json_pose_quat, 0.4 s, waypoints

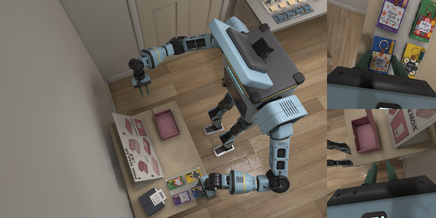R 552 -253 176, 2 51 -86, 100 -2 1, 26. L 444 404 30, 33 3 -94, 5 -100 -1, 57. Base. Camera 615 459 1576, -9 -38 -92, -93 35 -5
{"right": {"position": [0.552, -0.253, 0.176], "rotation": [0.184, -0.686, -0.676, -0.193], "gripper": 0.026}, "left": {"position": [0.444, 0.404, 0.030], "rotation": [0.011, -0.986, -0.024, -0.165], "gripper": 0.057}, "base": [0.000, 0.000, 0.000]}

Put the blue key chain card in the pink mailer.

{"right": {"position": [0.552, -0.254, 0.177]}, "left": {"position": [0.441, 0.377, 0.087], "gripper": 0.051}}
